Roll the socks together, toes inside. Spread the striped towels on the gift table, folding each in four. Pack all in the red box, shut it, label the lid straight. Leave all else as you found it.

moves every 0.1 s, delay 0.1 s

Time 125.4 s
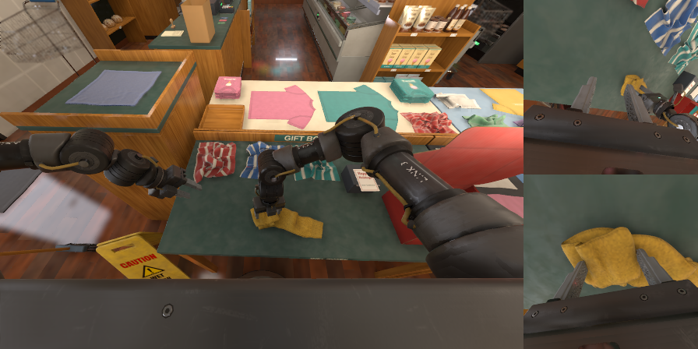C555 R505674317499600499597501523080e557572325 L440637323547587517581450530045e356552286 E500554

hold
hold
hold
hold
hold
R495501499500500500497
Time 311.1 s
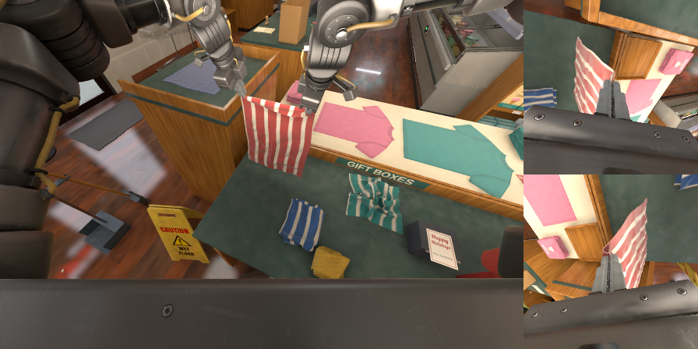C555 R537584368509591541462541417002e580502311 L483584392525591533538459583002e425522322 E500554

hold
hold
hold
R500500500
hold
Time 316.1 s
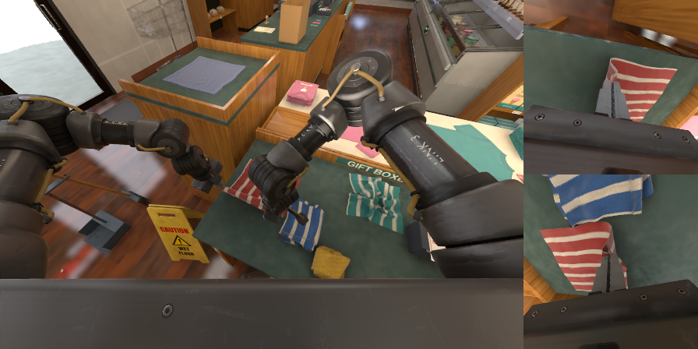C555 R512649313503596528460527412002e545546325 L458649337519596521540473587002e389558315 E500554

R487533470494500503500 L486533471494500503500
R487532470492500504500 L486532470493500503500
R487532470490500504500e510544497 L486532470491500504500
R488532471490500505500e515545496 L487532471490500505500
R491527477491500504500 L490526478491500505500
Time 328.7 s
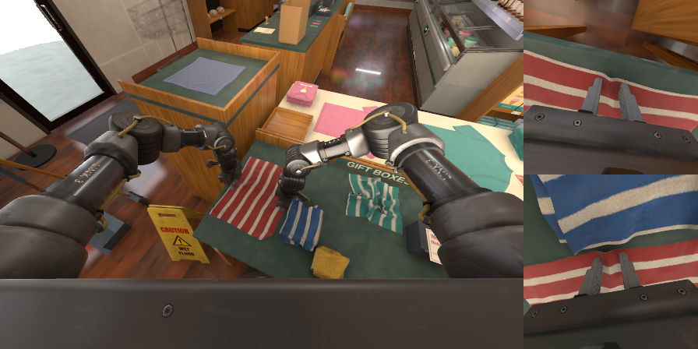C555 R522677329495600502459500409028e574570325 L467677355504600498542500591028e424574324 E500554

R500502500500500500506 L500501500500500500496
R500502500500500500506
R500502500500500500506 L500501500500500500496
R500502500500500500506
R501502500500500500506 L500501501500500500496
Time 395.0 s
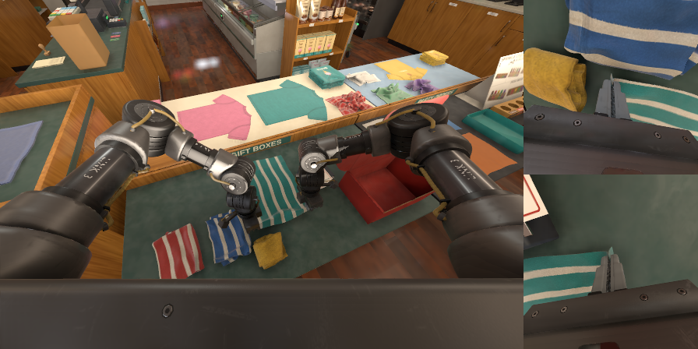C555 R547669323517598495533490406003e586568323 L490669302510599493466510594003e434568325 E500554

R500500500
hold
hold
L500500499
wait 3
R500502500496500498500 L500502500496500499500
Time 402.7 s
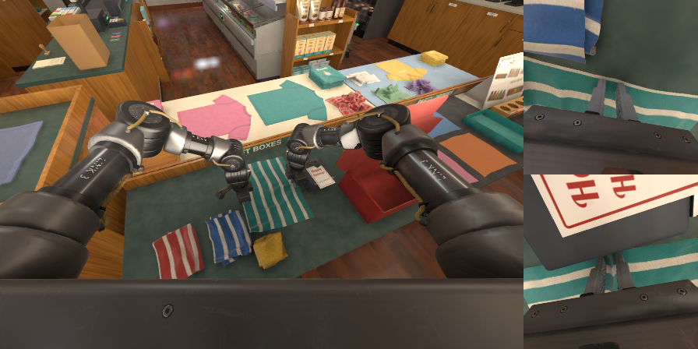C555 R538677357508600503534500406013e571571325 L480677335505600502466500594017e430569326 E500554

R500502500500500500497
L500502501500500500496
R500501500500500500497
L500501500500500500497
R501502501500500500497
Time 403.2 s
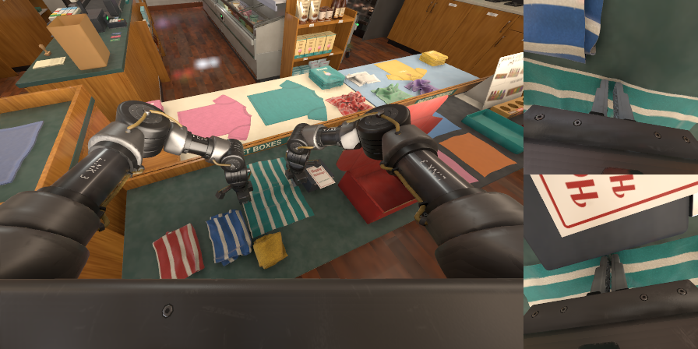C555 R538677357508600503534500406005e571571325 L480677335505600502466500594005e430569326 E500554

L499502501500500500497
hold
hold
L500501500
R500501500500500499506
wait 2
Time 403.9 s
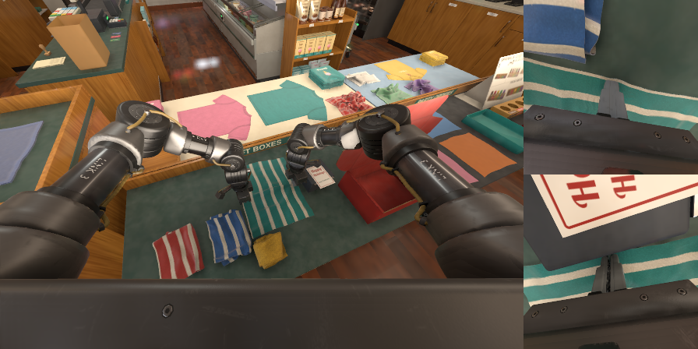C555 R538677357508600503534500406002e571571325 L480677335505600502466500594000e430569326 E500554

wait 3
L500499501
L499497501e501495501
L499495501
L500495501
hold
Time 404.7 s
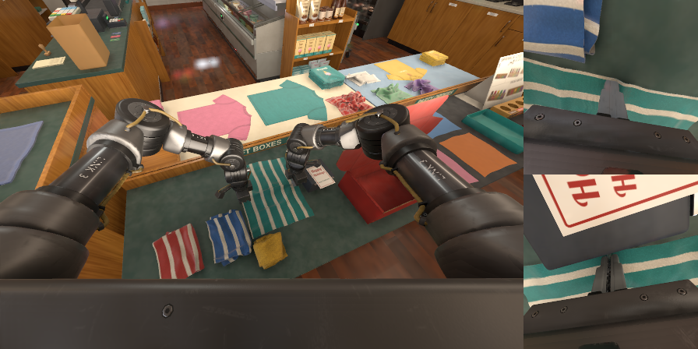C555 R538677357509600503534500406003e570571325 L479676335505600502466500594000e430567326 E500554

L500499500
hold
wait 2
L500500500500500500538
L500500501
hold
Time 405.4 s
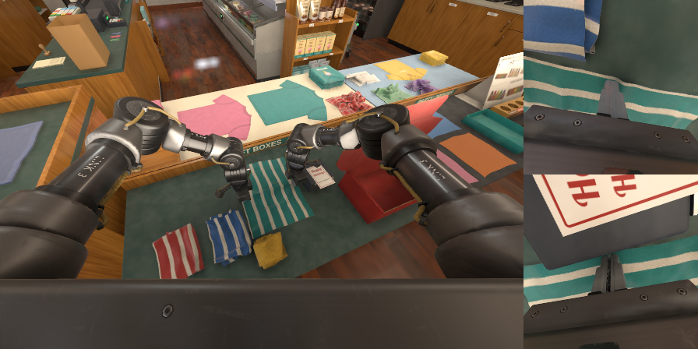C555 R538677357509600503534500406003e570571325 L479675335505600502466500594002e429567326 E500554

L500500502
hold
hold
hold
L500502500
L500505500
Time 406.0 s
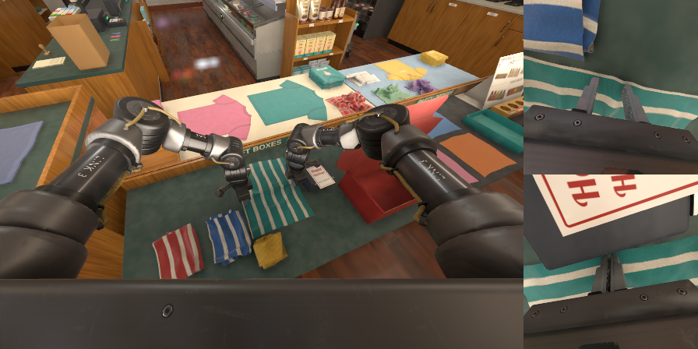C555 R538677357509600503534500406003e570571325 L479675336505600502466500594038e430567326 E500554

L500506500
L500506500
hold
hold
L500502500500500500496
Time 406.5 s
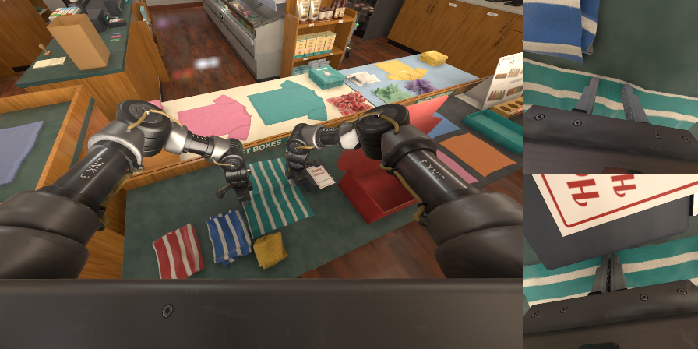C555 R538677357509600503534500406003e570571325 L479677336505600502466500594038e430568326 E500554

hold
L500502500500500500496
L500502500500500500496
L500502500500500500496
L500502500500500500496
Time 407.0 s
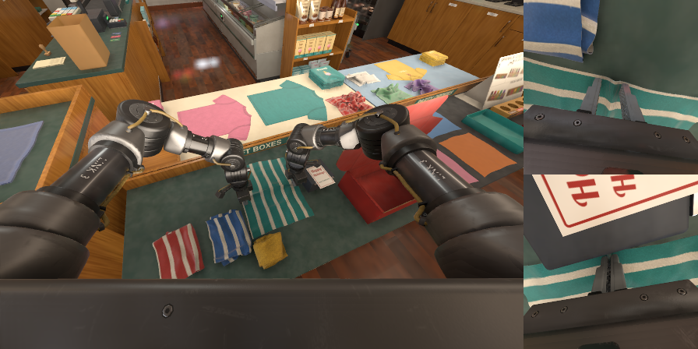C555 R538677357509600503534500406003e570571325 L480677336505600502466500594028e430568326 E500554

L500502500500500500496
L500502500500500500496
L499502500500500500496
L499502500500500500496
L499502500500500500496
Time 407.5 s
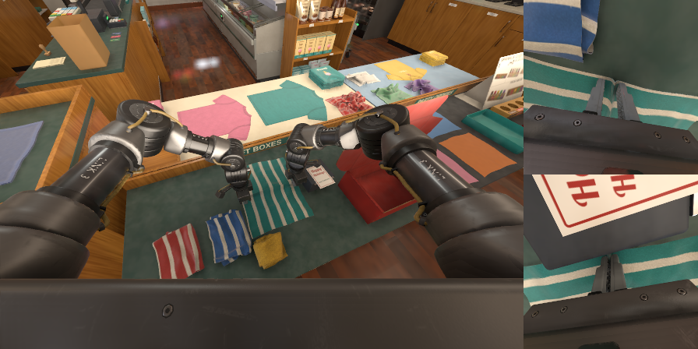C555 R538677357509600503534500406003e570571325 L479677336505600502466500594019e430568326 E500554

L500502500500500500496
L500502500500500500496
L500502500500500500496
L500502500500500500497
L500502500500500500497
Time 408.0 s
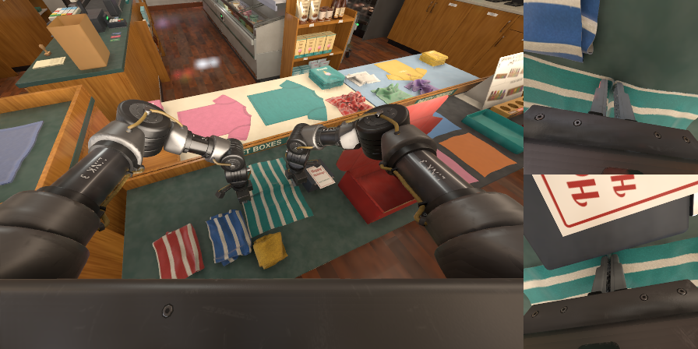C555 R538677357509600503534500406003e570571325 L480677336505600502466500594011e430568326 E500554

hold
L500502500500500500497
hold
L500502500500500500497
hold
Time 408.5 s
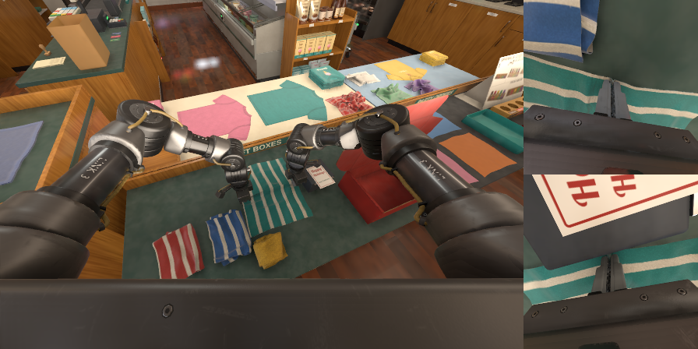C555 R538677357509600503534500406003e570571325 L480677336504600502466500594002e430568326 E500554

hold
L500502500500500499506
hold
hold
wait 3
R501493498 L500494497
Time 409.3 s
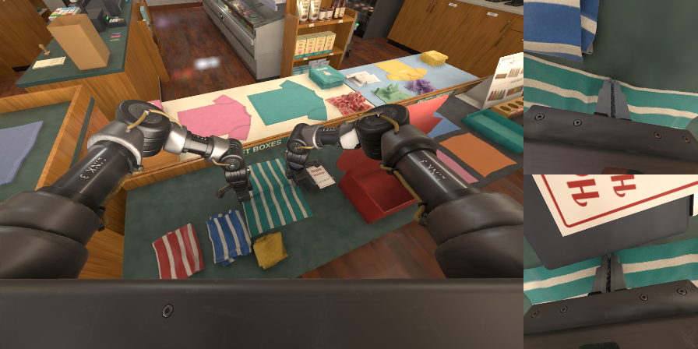C555 R538677357509600503534500406003e570571325 L480677336505600502466500594003e430569326 E500554

R501484495500500499500 L500484495
R501473492501500498500 L501473492
R502466487501500497500 L503466487e497475503
R503463484 L504463484e499470503
R504463482 L504463482e499472502
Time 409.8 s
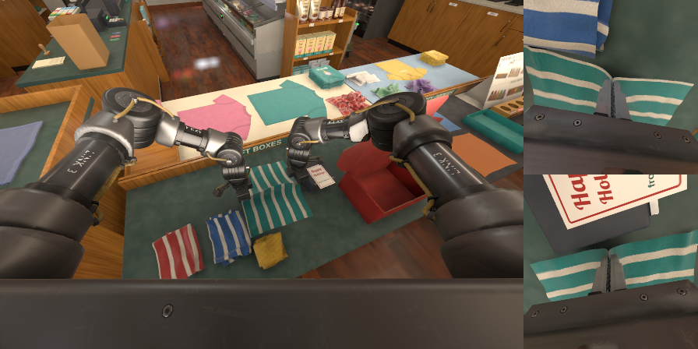C555 R538666353511599504534500406003e574564326 L480666332505600502466500594003e427562326 E500554

R505465481 L505464480e501474502
R506466479 L506465479
R506466477 L506467477
R507466476 L507467476
R508468475e512471496 L508469474
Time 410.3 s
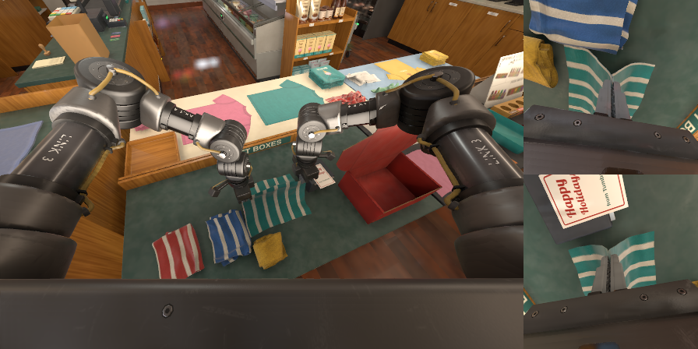C555 R541649343511599505534500406003e583551325 L483649322505600502466500594003e427549327 E500554

R509470474e510465495 L509470474
R509472473498500499500e508468495 L509472473498500500500
R510474471497500499500e509474494 L510474472497500500500
R511475470496500499500e508471493 L511475470497500499500
R511478470497500499500e507470492 L511478469497500499500
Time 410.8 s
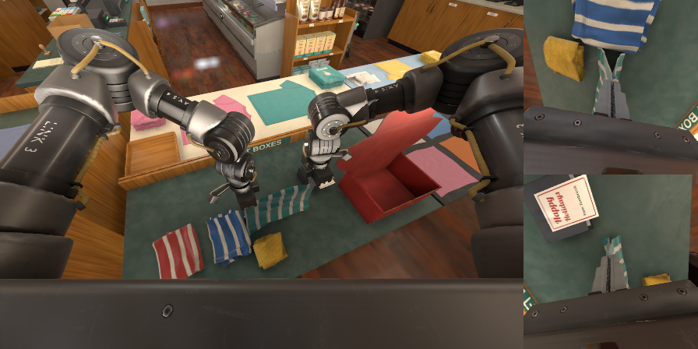C555 R546635329512599503534498406003e588537323 L487635308506600500466502594003e432538326 E500554

R509482474497500499500e505477493 L509482474
R506488480 L507487481498500500500
R504493490 L504493490
R501498497
hold
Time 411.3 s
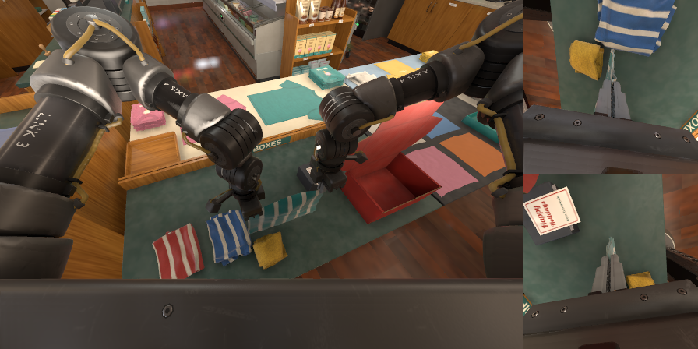C555 R549628320513599500534495406003e591527320 L491628299506600497466505594003e437532325 E500554

hold
R500500500
hold
hold
hold
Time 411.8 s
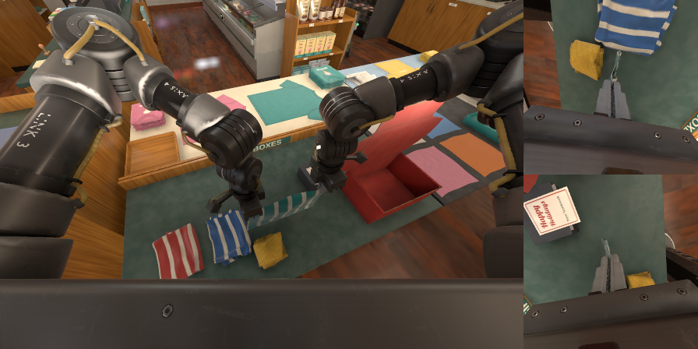C555 R549628320513599500534495406003e591527320 L491628299506600497466505594003e437532325 E500554

hold
hold
hold
hold
hold
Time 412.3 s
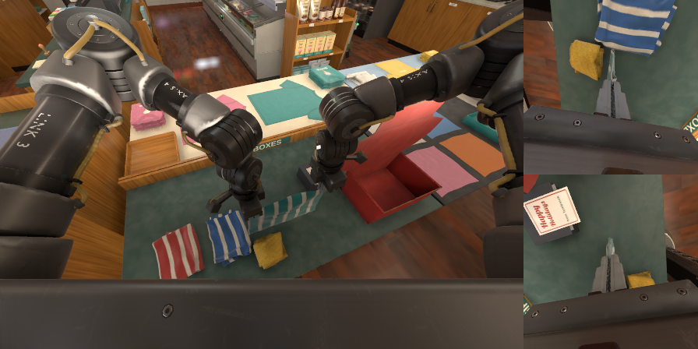C555 R549628320513599500534495406003e591527320 L491628299506600497466505594003e437532325 E500554

hold
hold
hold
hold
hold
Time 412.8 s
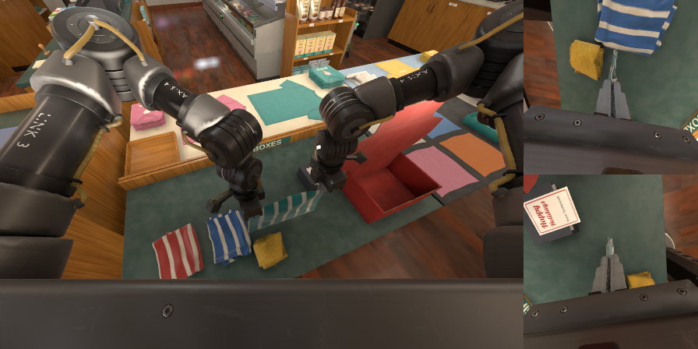C555 R549628320513599500534495406003e591527320 L491628299506600497466505594003e437532325 E500554

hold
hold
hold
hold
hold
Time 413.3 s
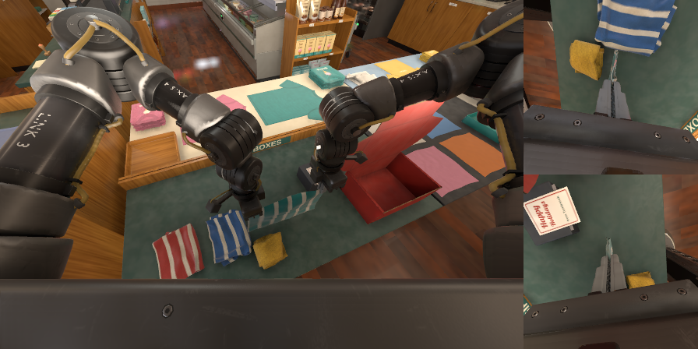C555 R549628320513599500534495406003e591527320 L491628299506600497466505594003e437532325 E500554

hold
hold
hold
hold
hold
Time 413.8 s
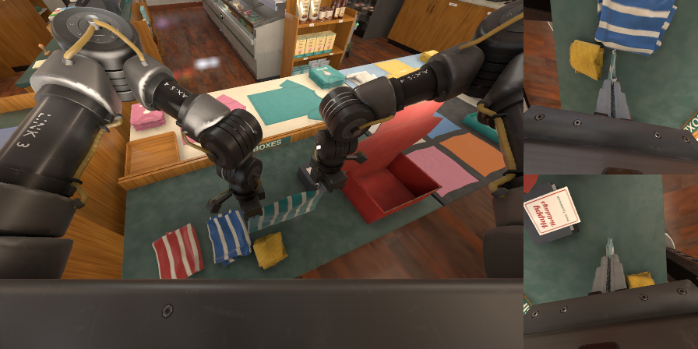C555 R549628320513599500534495406003e591527320 L491628299506600497466505594003e437532325 E500554

R501506504499500498500 L500506504499500499500
R501512510498500497500 L501513510498500499500
R500520517498500495500 L500520517496500499500
R498524522497500495500 L498524522496500498500
R495526523497500496500 L495526523496500498500
R493526524498500498500 L492526524497500499500
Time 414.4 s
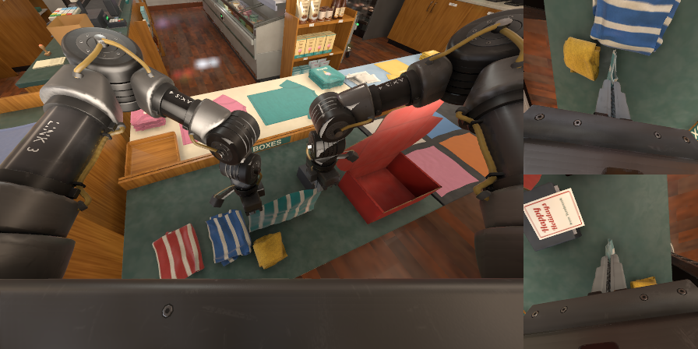C555 R549635325519598496534490406003e586533323 L491635304508599493466510594003e433539326 E500554

R491524524499500499500 L491524524498500499500
R491524524498500499500 L491524524498500499500e489516500
R491524525498500499500 L492524525498500499500e490515501
R490524526498500499500 L491524526498500499500e493514500
R491524525 L490525525498500499500
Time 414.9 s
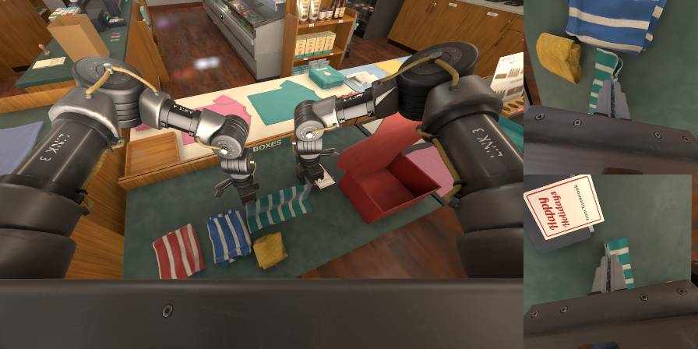C555 R545647338521597492533485407003e576544326 L487647317510599488467515593003e427549327 E500554

R491524525 L491524525499500499500
R491525524 L491524524
R491526524502499501500 L491524525
R491525524503499501500 L491525524
R492526524503500501500 L492526524
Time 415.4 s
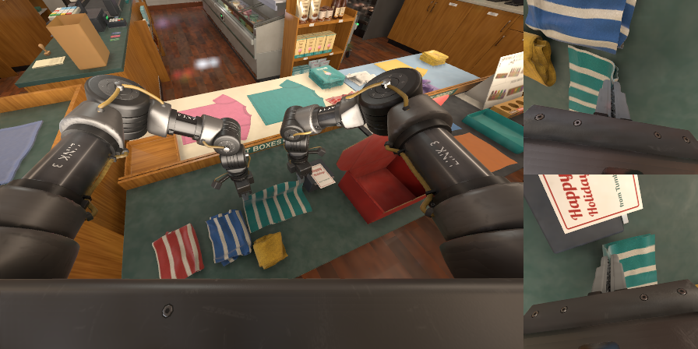C555 R540659350522597491533484407003e564555327 L482659329511598485467517593003e425557327 E500554

R491526523503500501500e480531496 L492527522
R492526522503500502500e482534495 L492527521
R494521517e486527493 L494522517
R497516511502500502500 L496516511
R498508505 L499508506
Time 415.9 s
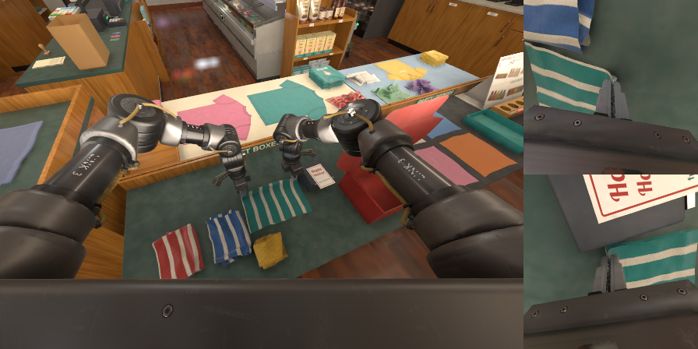C555 R537671360520598494534488407003e554569325 L479671339511598485467517593003e428566326 E500554

hold
hold
hold
hold
R500500500500500500537 L500500500499500500537
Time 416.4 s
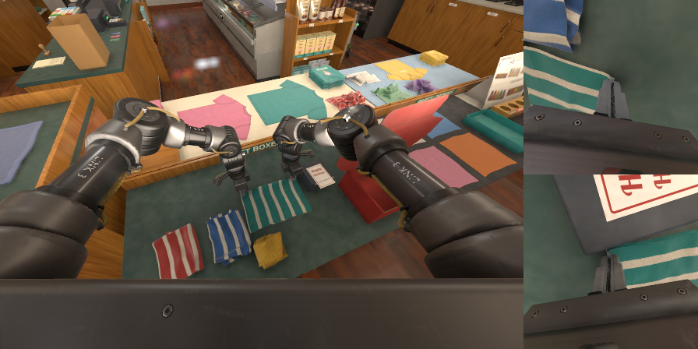C555 R536674362518598496534490407003e553571325 L478674342511598486467517593003e429567326 E500554

hold
L500500499500500500500
hold
R500500500
hold
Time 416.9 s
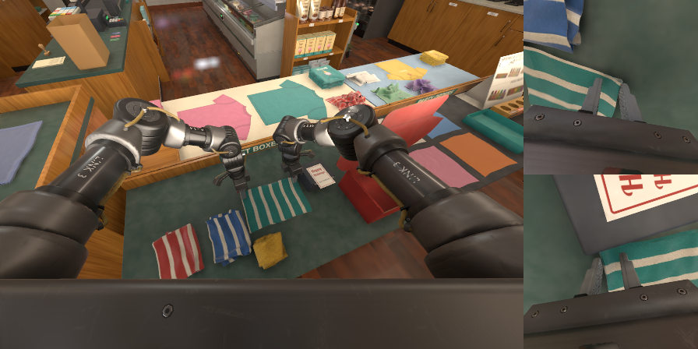C555 R536674362518598496534490407035e554571325 L478674341511598486467517593035e429568326 E500554

hold
hold
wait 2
R499488498 L500488501501500500500
R498477496501500500500 L500476501502501501500
R497471493502496501500 L500470502503504501500e496475503
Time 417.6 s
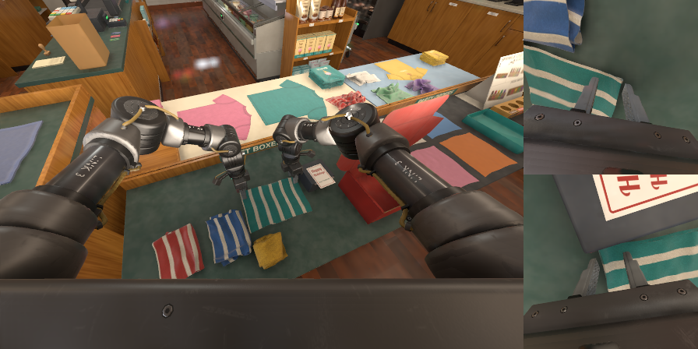C556 R536672362518598496534490407040e554570325 L478672341511598486467517593040e429567325 E500554

R496476488501491501500 L500475501504509501500e501475503
R495481484500486502500 L501482503504514501500
R495487480499483502500 L502487503504517502500
R494490476499482502500 L502490503503518502500
R495491474500482501500 L502491504503519501500
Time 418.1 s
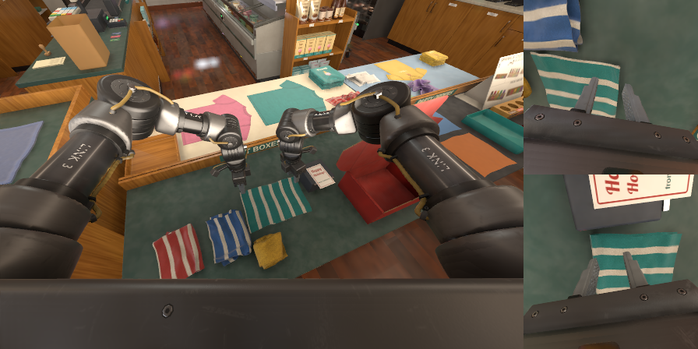C555 R534662356516599500549492413040e563559327 L478663343507599491483510598040e429556327 E500554

R495493471500482501500 L504493504503519501500
R495494471499481501500 L505494504504519501500
R494495470499481502500 L505495504504519501500
R495496471499482502500 L505496504504518501500
R494497473499482502500e503491500 L506497504503518501500
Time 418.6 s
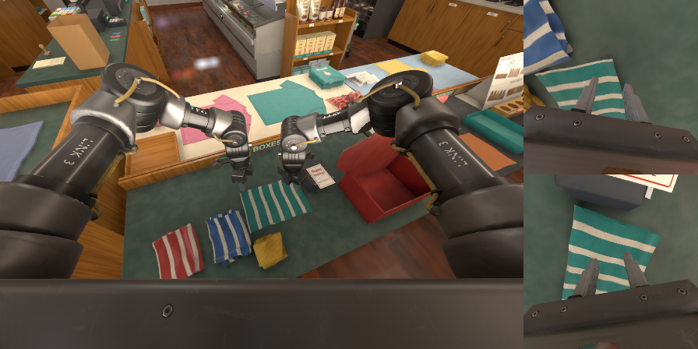C555 R531659342513599505574493434040e569554327 L480659345502600495515504599040e434551327 E500554

R494498475500481501500e499493500 L507498504503518501500e509499500
R493499477500481501500 L508499503503519501500e508501501
R492500479501481501500 L509500503502519501500
R493502482501482501500 L510501504501519501500
R493504483502481501500 L512503505501519500500
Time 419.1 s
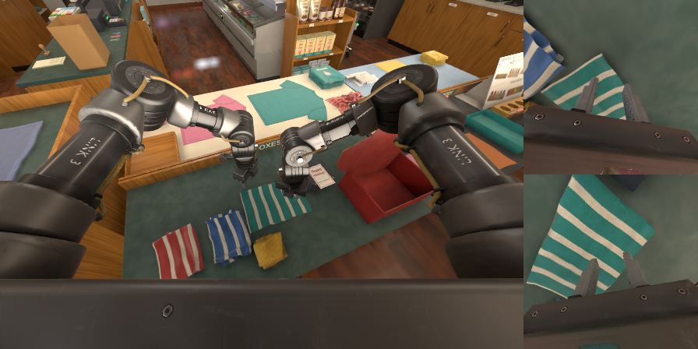C555 R528658329508599509593496464040e570552327 L484658347500600500549500587040e440550327 E500554

R493506484502481501500 L515504505500519500500e513510499
R492507484503481502500 L516506505500519500500
R492509484503481502500 L518508506500518500500
R492510485503481501500 L520509507500519500500e521514496
R492512486502481501500 L522511507500519500500e521520495
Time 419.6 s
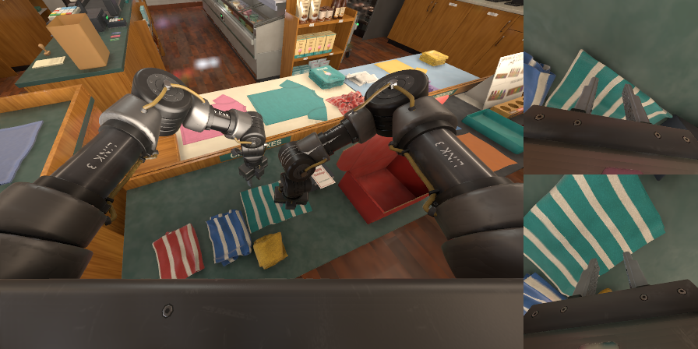C555 R524661321502599515600499495040e568554327 L492661349500600500574500567040e448553326 E500554

R492513487502481501500e499517499 L523512508500519499500e522521494
R492515488502481501500e505524498 L523514508501519500500e527520492
R492516489503482501500 L524515507501518500500e529521490
R494513491502486501500 L521512506501514500500e525518490
R496509493502490501500 L515508505500510500500e520514491
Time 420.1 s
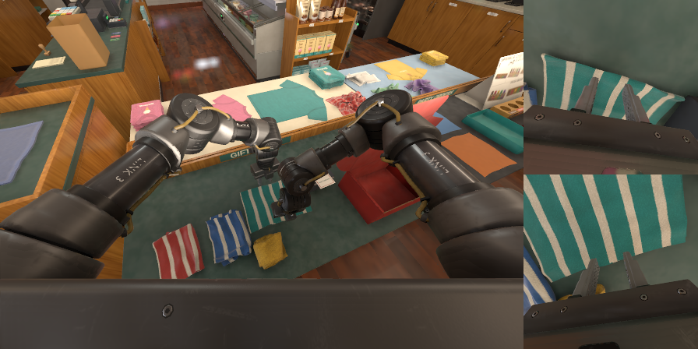C555 R520669315495598519596499527040e567563326 L503668353500600500592500540040e460563322 E500554

R497505496501494501500 L507504502500506500500
hold
hold
hold
L500500500
R500501500499500500508 L500502500500499500504
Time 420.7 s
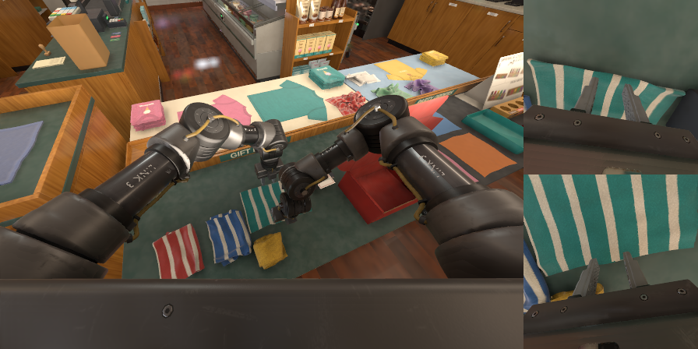C555 R519671314493598520594500534040e568566326 L506669354500600500594500533040e465567320 E500554

R501504500 L501504500
R501507500498500499500 L502507500500500500500
R501508500498500499500 L503507500e503511496
R501508499497500499500 L502507500e502512496
R501507499 L502507499e503512496
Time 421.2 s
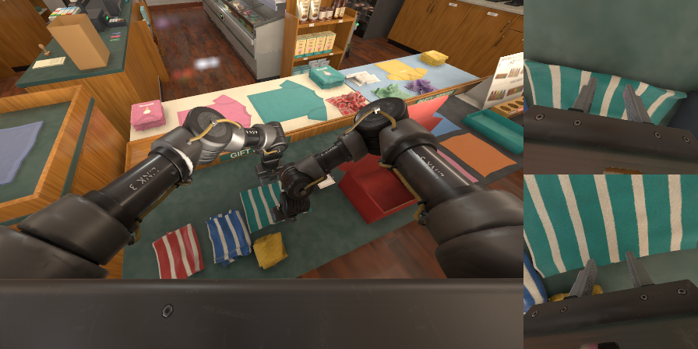C555 R519673314494598518594500534048e568568326 L507671354500600500594500534044e467570319 E500554

R501505499498500499500 L502506499
R500503499
R500501500
hold
hold
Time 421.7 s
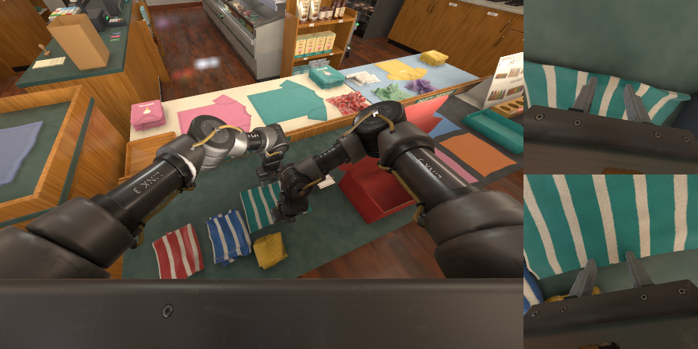C555 R520675314495599515594500534048e568569325 L508674354500600500594500534044e468573318 E500554

hold
R500501500 L500502500
R500503500 L500505500
R500505500e503508498 L500507500
R500505500e506510498 L500507500
R500505499e506512497 L500507500
R500504499e505511497 L500506499e501510497
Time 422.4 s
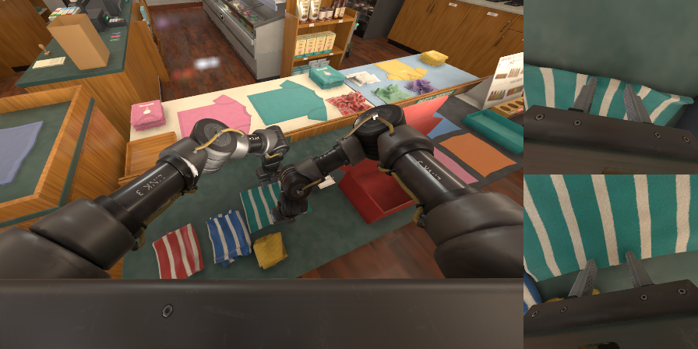C555 R520676314495599515594500534048e569572325 L507676354500600500594500534044e469575317 E500554

hold
L500502500
hold
hold
hold
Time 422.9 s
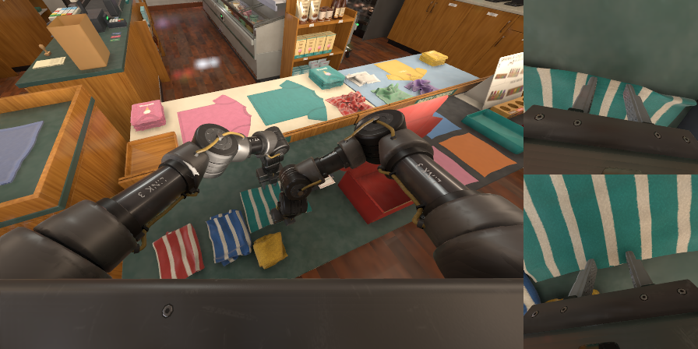C555 R520677314495599515594500534048e570574325 L508677354500600500594500534044e470577316 E500554

R500503500500500500494 L500502500500500500494
hold
hold
R501503499499500500494 L500502500500500500494
hold
R501503500499500500494 L500502501500500500494
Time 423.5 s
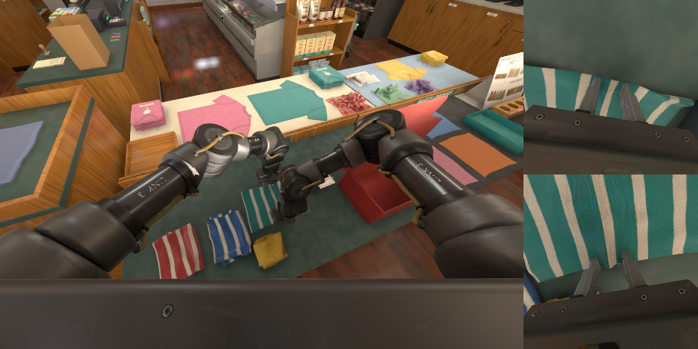C555 R520677314495599515594500534036e570574325 L508677354500600500594500534032e469577317 E500554

hold
R500503500500500500494 L499502500500500500494
hold
R500503500500500500494 L499502500500500500494
hold
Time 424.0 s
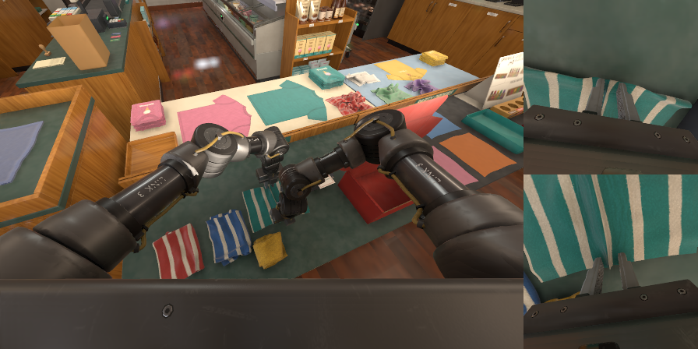C555 R520677314495599515594500534019e570574325 L507677354500600500594500534016e469577317 E500554

R500503500500500501494 L500502500500500500494
hold
R500503499500500500495 L500502500500500500497
hold
R500503500499500500497 L499502500500500500497
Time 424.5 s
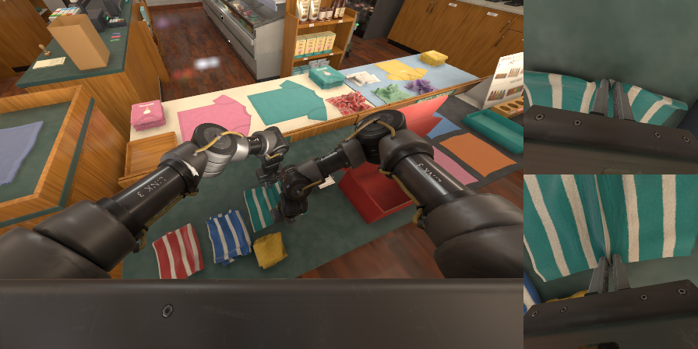C555 R519677314495599515594500534009e570574325 L507677354500600500594500534009e469577317 E500554

hold
R501503500500500500497 L500502501
hold
L500502500500500500497
hold
